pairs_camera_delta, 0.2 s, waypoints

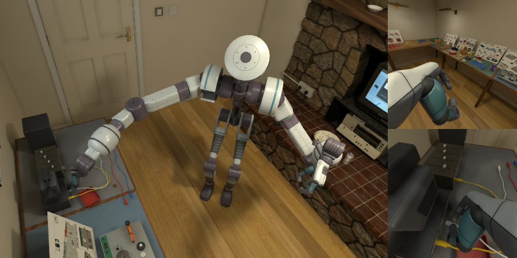R -700 358 1611, -25 95 20, -39 -28 87, 0, tips 25 42 133, 27 69 136, 9 55 82. L 521 283 1372, -63 56 53, 2 -68 73, 14, tips 24 -34 133, 26 -83 135, 8 -54 93. Base. Camera 2218, 7 -73 -68

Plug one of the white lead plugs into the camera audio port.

R: position x=-1 y=+1 z=+0 rotation rx=-0.4 ry=-0.8 rz=+0.3 grip=+1 thumb thumb_x=+1 thumb_y=+3 thumb_z=-1 index index_x=+1 index_y=-4 index_z=-2 middle middle_x=+0 middle_y=+0 middle_z=+0 | L: position x=-1 y=+0 z=+0 rotation rx=+0.1 ry=-0.4 rz=-0.6 grip=-1 thumb thumb_x=+0 thumb_y=+0 thumb_z=+0 index index_x=+0 index_y=+0 index_z=+0 middle middle_x=+0 middle_y=+0 middle_z=+0 | base forward=+0 left=+0 turn_left=+0.0
